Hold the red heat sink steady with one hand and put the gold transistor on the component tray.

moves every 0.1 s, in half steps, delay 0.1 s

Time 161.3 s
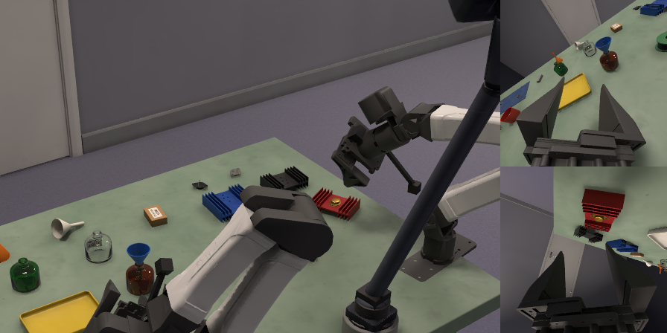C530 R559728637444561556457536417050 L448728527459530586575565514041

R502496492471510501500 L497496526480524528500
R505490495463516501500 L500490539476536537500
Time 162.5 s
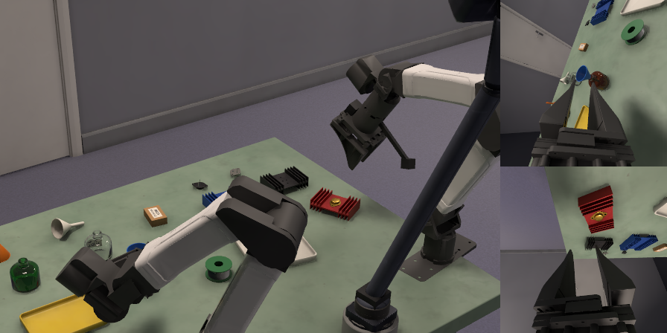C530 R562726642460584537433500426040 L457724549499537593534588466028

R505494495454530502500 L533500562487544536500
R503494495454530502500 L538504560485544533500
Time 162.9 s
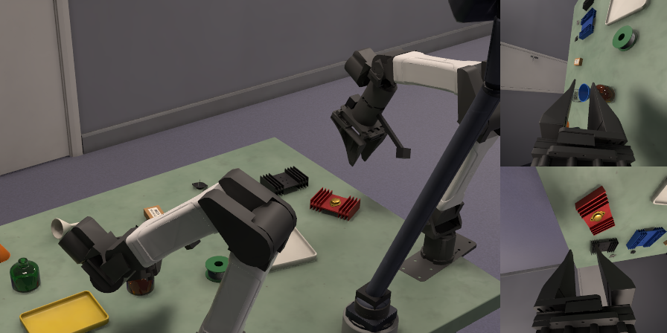C530 R563726644465590526423488437040 L463723558514541590512590457028

R501494496456532503500 L543508565488544536500
R501492496456534503500 L541508566492542539500
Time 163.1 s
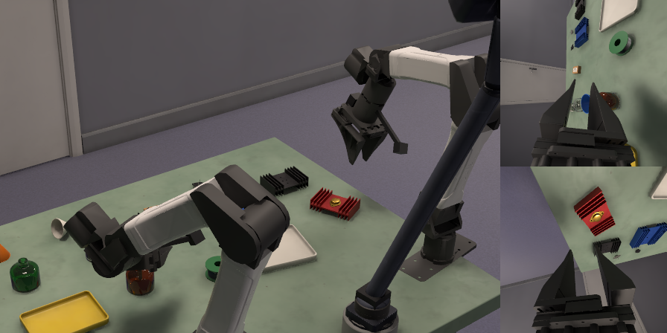C530 R563726644466591522420485442040 L466723562519543588504589455028

R499492498456534503500 L542508569493542542500
R497492497456534503500 L543508571495542542500
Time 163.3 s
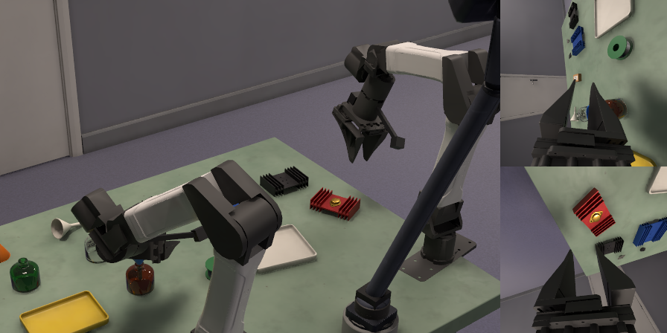C530 R564726645468593517416480449040 L469723567525546585492589454028

R497494497456534503500 L545510574497542545500
R495494497456534503500 L548512577497542545500
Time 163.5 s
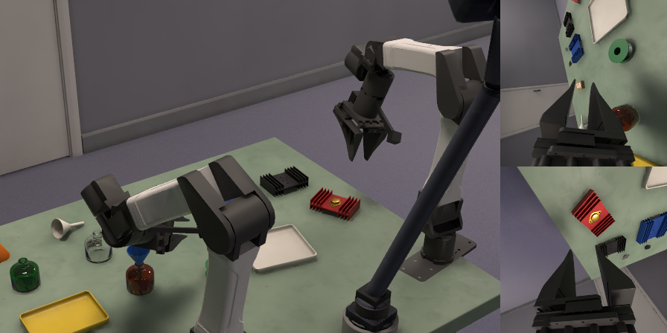C530 R564726646469595510412475459040 L474723573531549581477587457028

R494494498456534503500 L550514577499542545500
R492494498456534503500 L554516578499542545500
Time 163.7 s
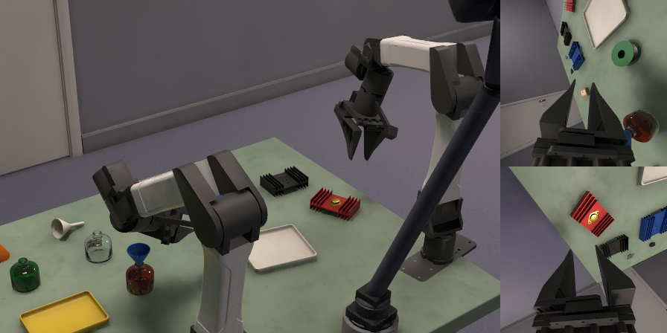C530 R564726647469595504410472467040 L479723579535552578464584460028

R490494499456534503500 L558518577501542546500
R487494501456536501500 L560518578500542548500
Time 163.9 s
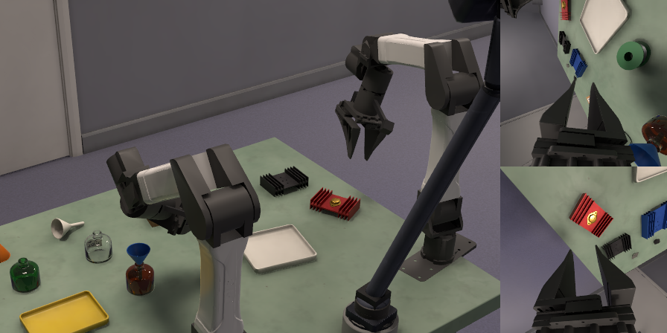C530 R564726647470595498408470476040 L483723584538554575453581465028

R485496502456536501500 L565520577502542548500
R483496504456536501500 L566522579502542548500
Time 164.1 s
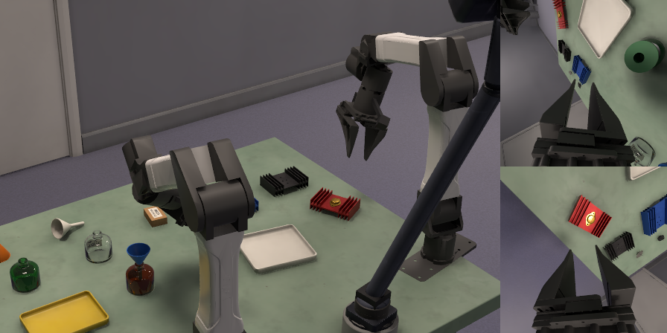C530 R563727648470595491406469485040 L489724590541557571442577472028

R483496504457536499500 L569524578504540549500
R482498506457536499500 L571528578504540549500
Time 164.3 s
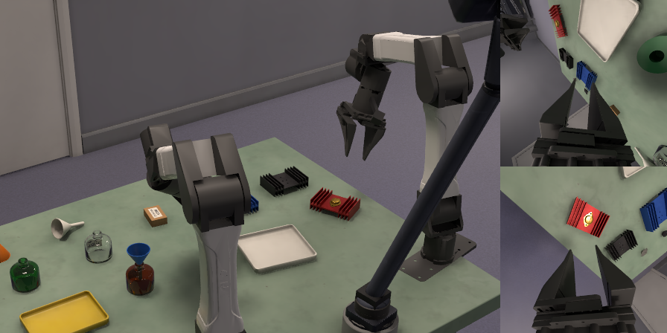C530 R563727649469594487405468492040 L493724595542559569435572478028

R480498505457536497500 L573530577504540549500
R480500507455536497500 L577532578505540551500
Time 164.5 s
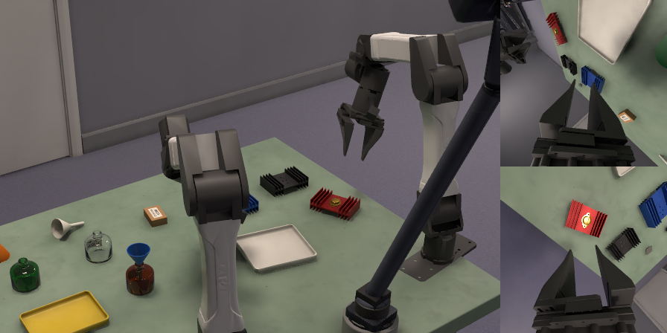C530 R562728650469593480405469504040 L501725602543563565425564488028

R478502507455536497500 L579534576507538551500
R475504508456538495500 L582538573507538551500
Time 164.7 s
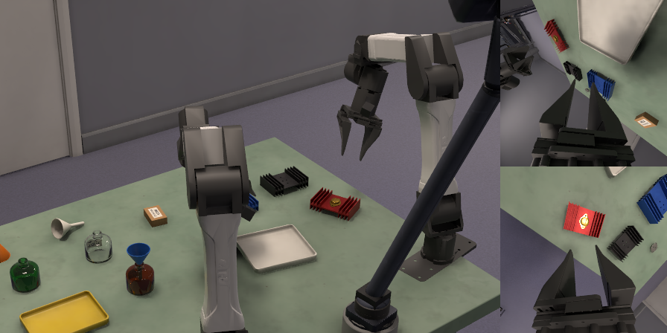C530 R561728650469592476405471510040 L505726606543564563419559495028

R473506508456538495500 L583540569509538552500
R471508509456536493500 L586542568509538552500
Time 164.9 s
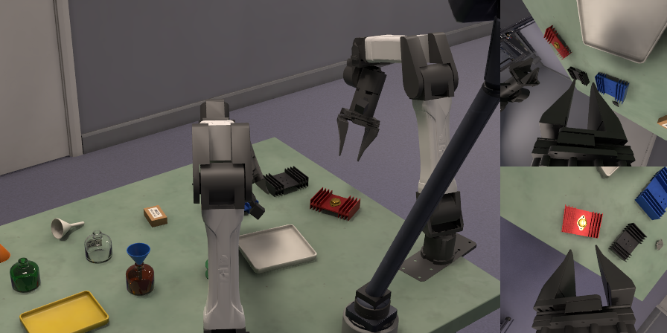C530 R559729651468590469406474522040 L514728613542567561413548507028

R464512509457534491500 L586544568511536554500
R459514506455532490500 L587546564511536554500
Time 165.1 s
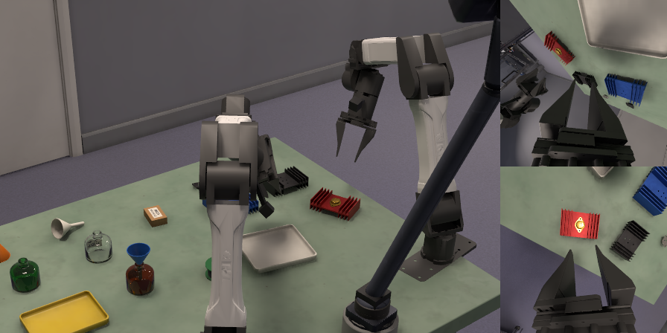C530 R558731652468587464407478530040 L521729618540569560409539516028

R455518505457532489500 L587548562513536555500
R453522504457530489500 L588550558513536555500
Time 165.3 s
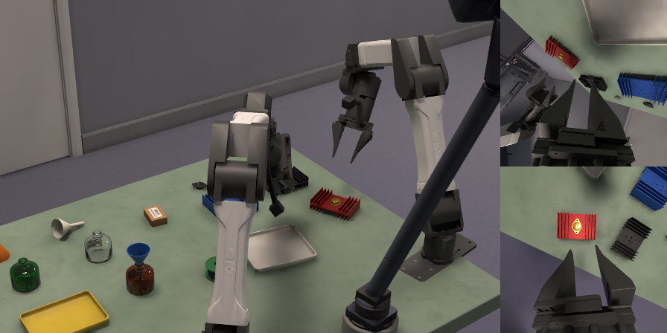C530 R555733653468585458409483537040 L529731623538571559407528525028

R455524507462530488500 L585550553514534551500
R455526507466526489500 L584548549514532549500
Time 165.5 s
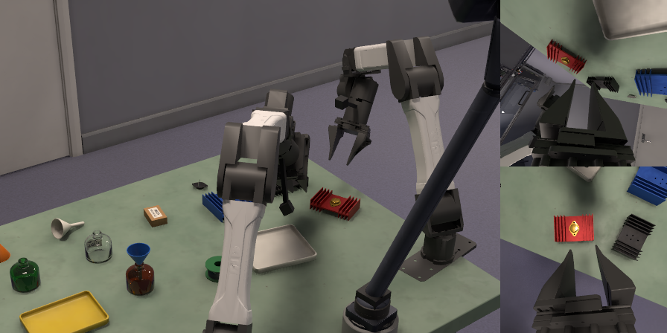C530 R554734653468583455410488542040 L535732627536572560407520532028

R459526506471520491500 L577544539512526540500
R468522504477516494500 L564538531510520532500
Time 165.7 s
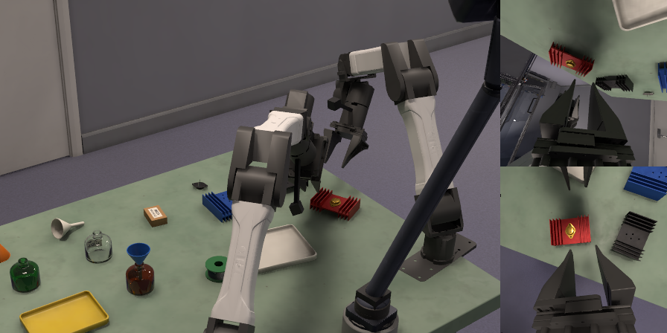C530 R551737654467580450412494548040 L543735632534572561409508541028

R475514502483510495500 L544530520507514522500
hold
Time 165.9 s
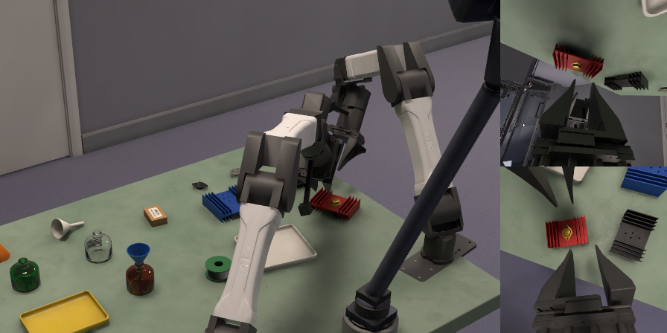C530 R550739654467579448413497550040 L549736633533572561411502545028

L505520505
hold
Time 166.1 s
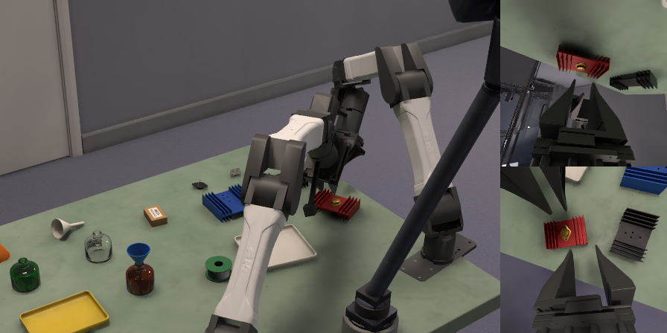C530 R549739655467579448414498550040 L550736634532572562411500546028

hold
R486500496497504503500 L503518511501502504500
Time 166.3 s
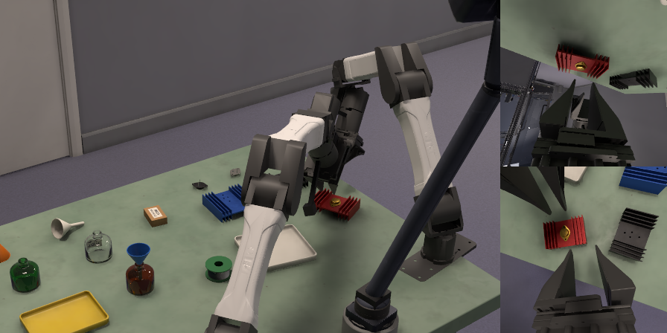C530 R549739655467579448414498551040 L550736634532572562411499546028

R481504495506506508500 L512516524508500502500
R476514488510508511500 L522518533510498501500
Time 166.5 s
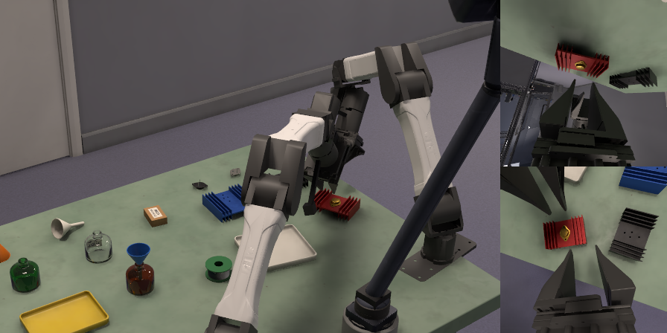C530 R549739655467579448414497551040 L550736634532572562411499546028

R475526475 L533524540511496497500
R477524471510508511500 L538524543512496495500
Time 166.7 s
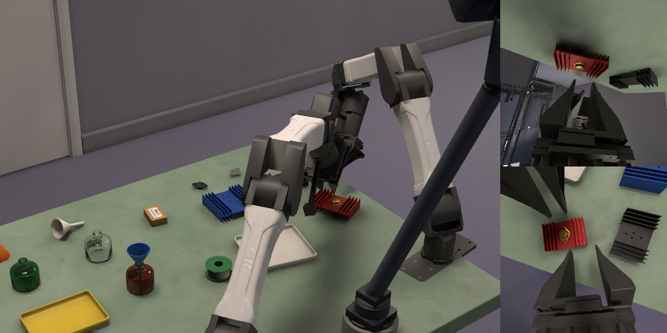C530 R549742652466578447414498552040 L550737636531571563411498546028

R475516475510506511500 L541522540
R480522480504506507500 L535524532
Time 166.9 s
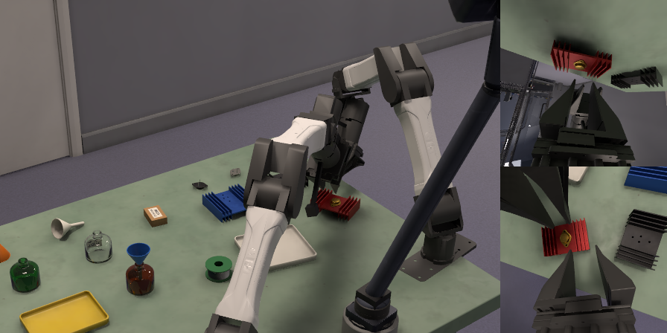C530 R548744649465578448415497552040 L553738638532569565411498546028

R485538486499504504500 L526526525
R488544491495504503500 L517538513501498498500
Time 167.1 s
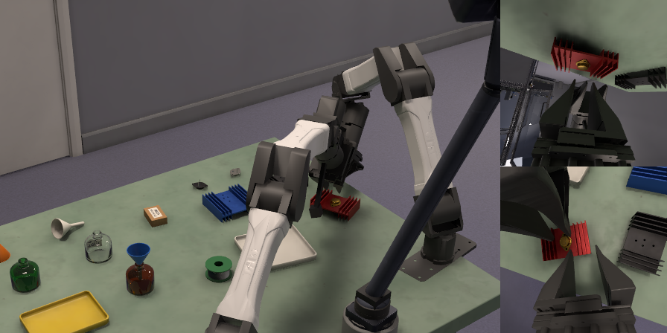C530 R547746648465578448415497553040 L554739640532568566411498546028

R489540493 L509558498493498502500
R489536493 L504564493
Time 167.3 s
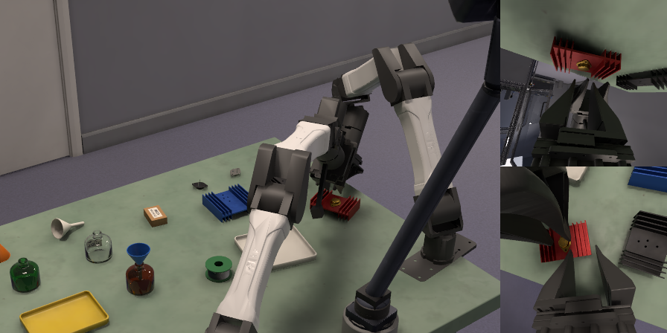C530 R547747648465578448415496553040 L555740641532568566411498546028

R490532491492502500500 L504564491491498504500
hold
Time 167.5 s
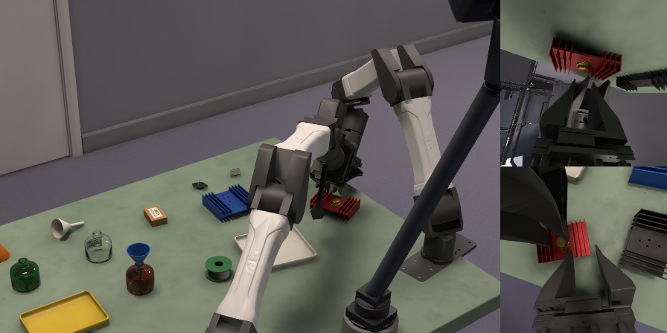C530 R547749647464578448415496553040 L555741641532568566411498546028

R492518492 L504550491
R491514494
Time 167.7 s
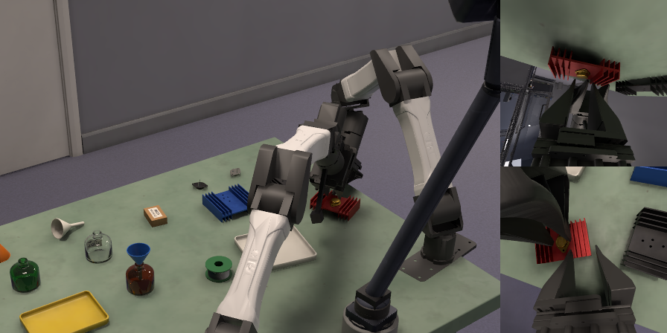C530 R547750647465577447415497553040 L555743640532569565411498545028

hold
R491514494496502501478
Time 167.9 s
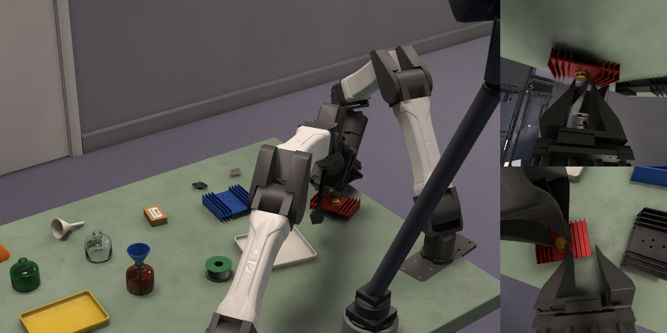C530 R547750647465577447415497553040 L555743640532569565411498545028

L512514495499500498500
L520478495504502493500
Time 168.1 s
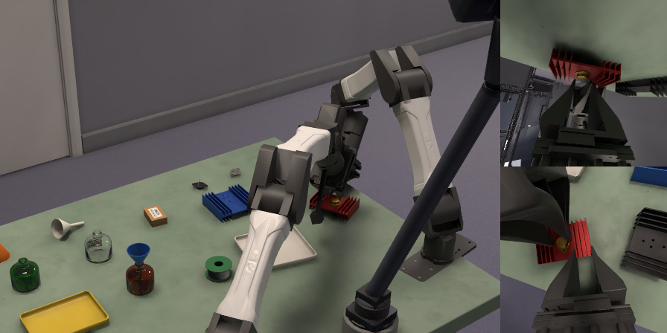C530 R547750647465577447415497553025 L555743640532569565411498545028

L524462494507504489500
L527458492
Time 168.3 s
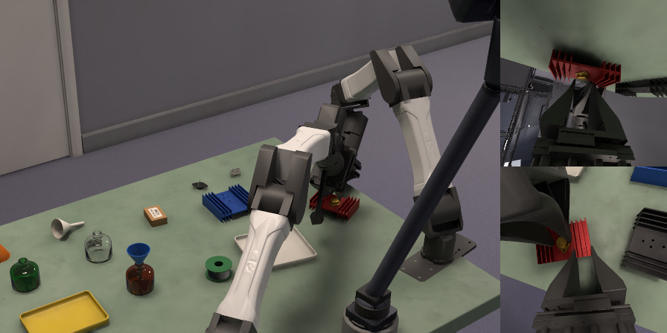C530 R547750647465577447415497553025 L555744640532569565411499545028

R493514494496502501490 L526458494509506490500
L525458498
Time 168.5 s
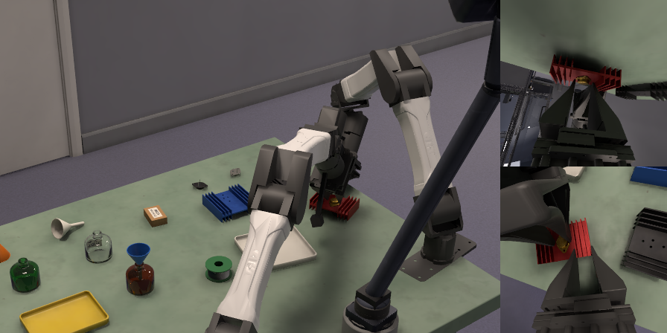C530 R547750647465577447415497553025 L555745639532570564411499546028

L521484497506504491500
L516526494499502496500
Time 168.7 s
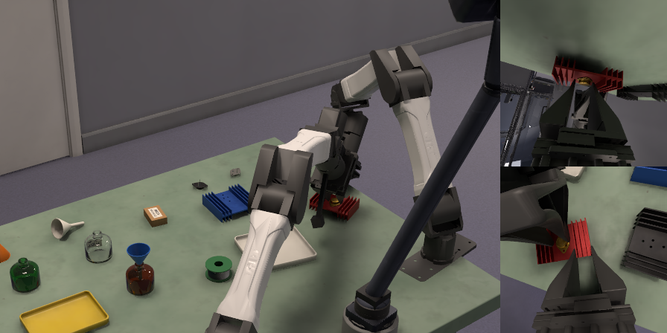C530 R547750647465577447415497553025 L556745639533569564411500547028

L513544491494502498500
L511546488
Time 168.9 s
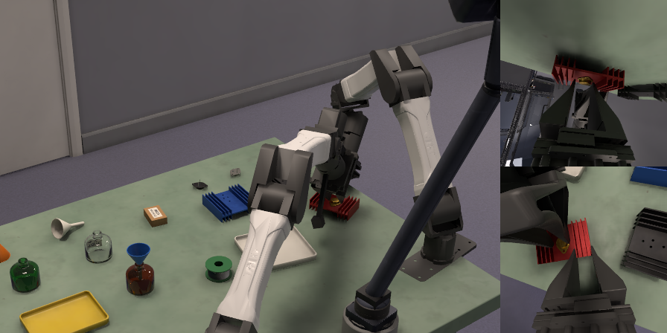C530 R547750647465577447415497553025 L556745640534568565412500547028

hold
hold
L510544486492502500485
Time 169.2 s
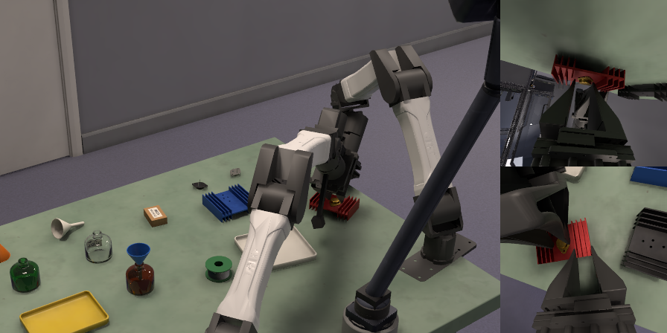C530 R547750647465577447415497553025 L556745640534568565412500547028

hold
L510544484
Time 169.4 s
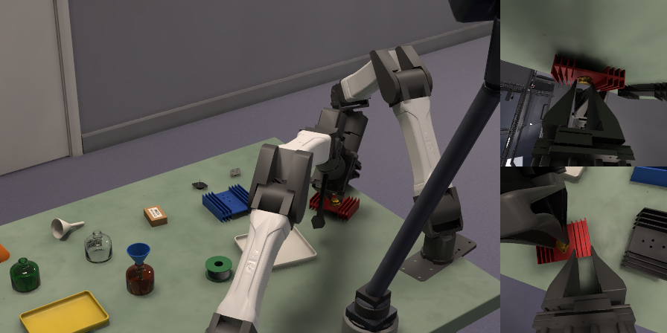C530 R547750647465577447415497553025 L556745640534568565411499546019

hold
L510540484
L510528484492502500490
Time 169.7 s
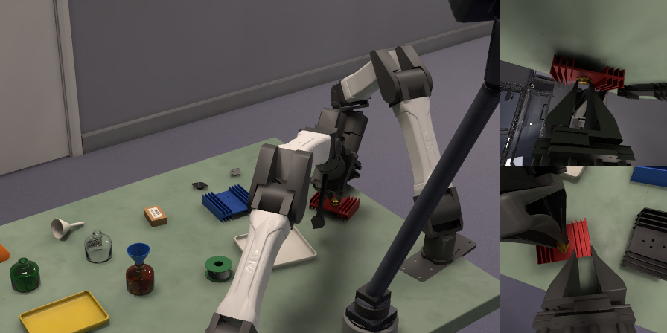C530 R547750647465577447415497553025 L556745640534568565411499546019

L512506487
L512466487497502497500
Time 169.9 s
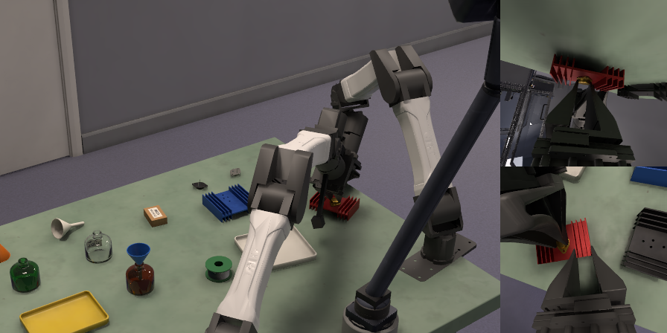C530 R547750647465577447415497553025 L556745640534568565411499546018

L512426487502502494500
L512408485
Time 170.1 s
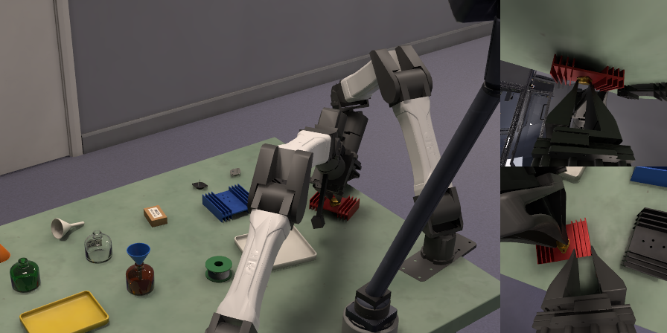C530 R547750647465577447415497553025 L556745640533569565411499546018

L512398485
R493514496 L512386487506504493500
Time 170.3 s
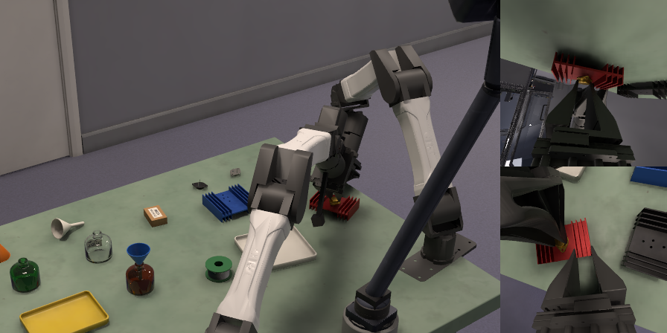C530 R547750647465577447415497553025 L555743640533569565411499546018

L514380487508504492500
L513392489
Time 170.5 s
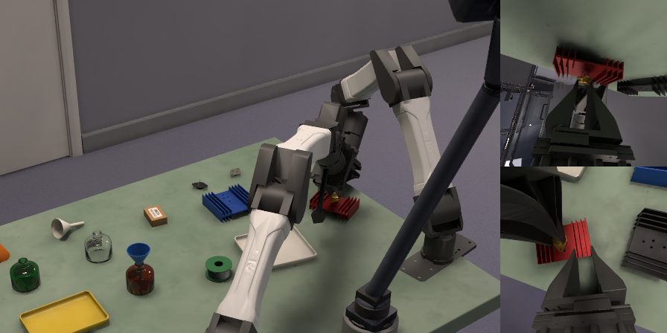C530 R547750647465577447415497553025 L555739639533569565411499546018

hold
hold
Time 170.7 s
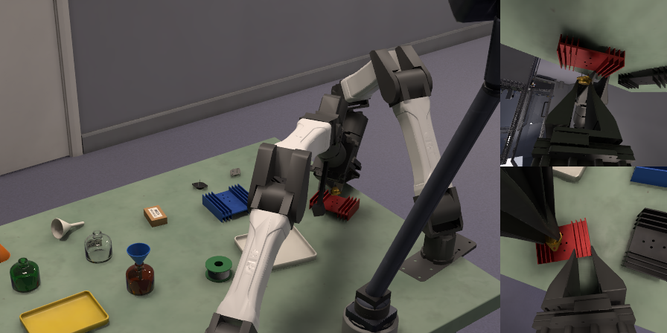C530 R547750647465577447415497553025 L555735639534567565412500547018

hold
L483452477501494498500
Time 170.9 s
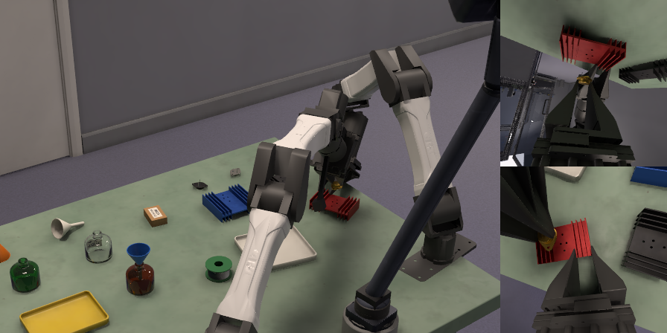C530 R547750647465577447415497553025 L556733639534567566412500547018

L457450466498488501500
L429448446497484503500
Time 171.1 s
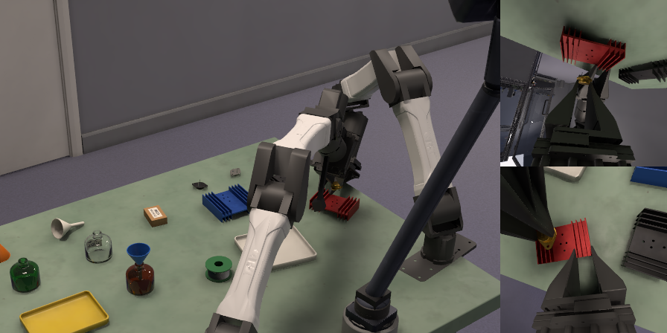C530 R547750647465577447415497553025 L555733639534568565411500547018

L408446431499480502500
L394454415499480504500
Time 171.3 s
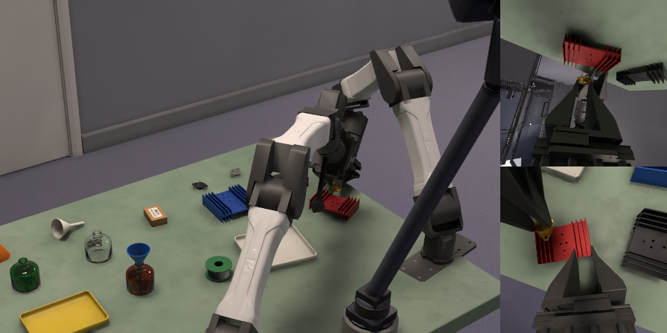C530 R547750647465577447415497553025 L551733633531571563411500545018

L380466405497478503500
L379478402495478505500
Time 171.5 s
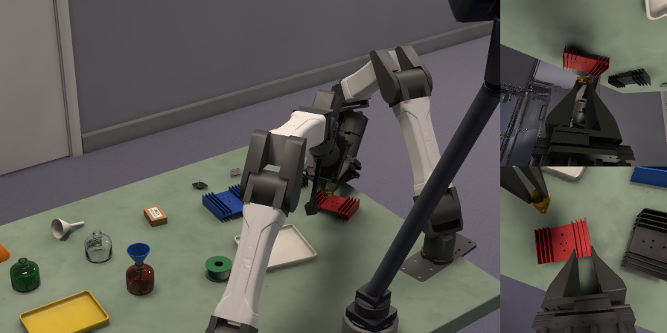C530 R547750647465577447415497553025 L544732626528574561409499542018

L382490399492480506500
L389504403492482508500
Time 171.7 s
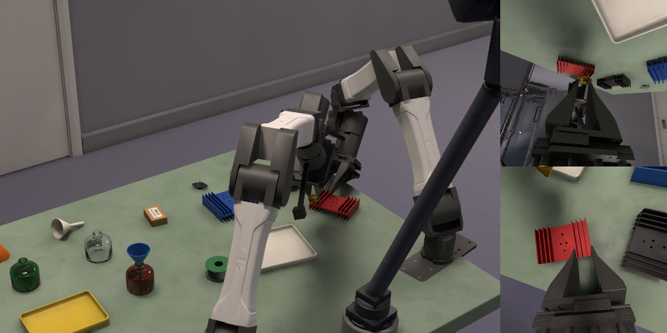C530 R547750647465577447415497553025 L535732618524577560407499538018

L399518412494486509500
L417554431492490508500
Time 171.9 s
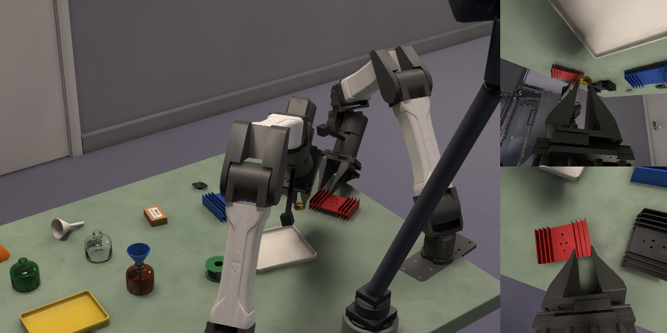C530 R547750647465577447415497553025 L528733610520580557406499534018

L438584451492492508500
L460590473494496507500
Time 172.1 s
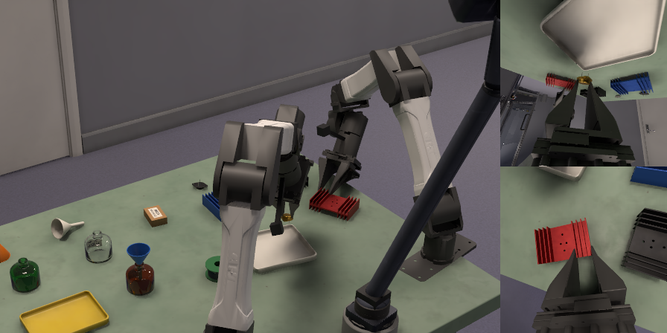C530 R547750647464577447415497553025 L522737603517582555405498531018

L476578488497498505500
L486554498499500504500
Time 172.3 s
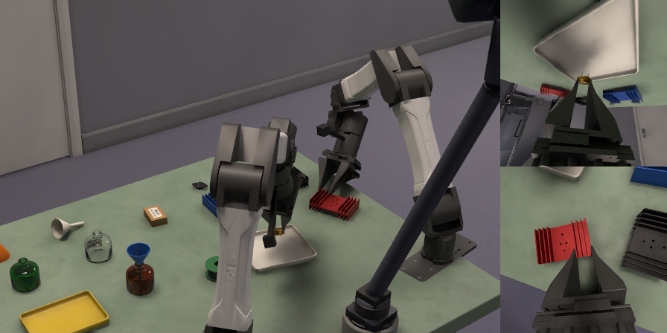C530 R547750647464577447415497553025 L519743601515584552405498530018

L488538505
L488530505499500504500
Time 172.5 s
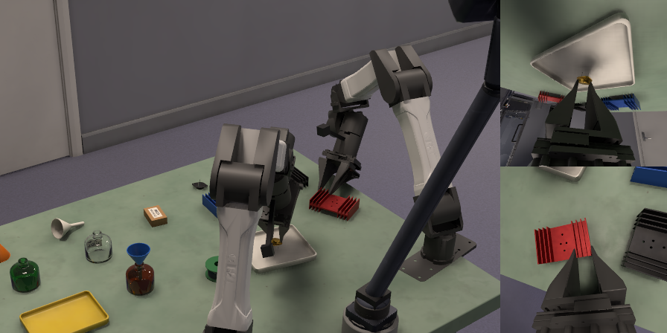C530 R547750647464577447415497553025 L519747600515585551405498530018

hold
hold
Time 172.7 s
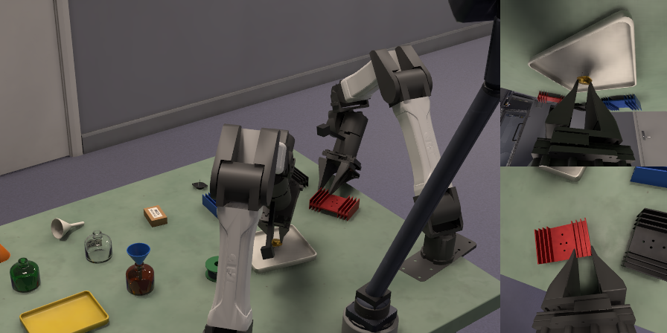C530 R547750647464577447415497553025 L519747600515584552405498530018

hold
R493514496496502501519 L489522501499500504536
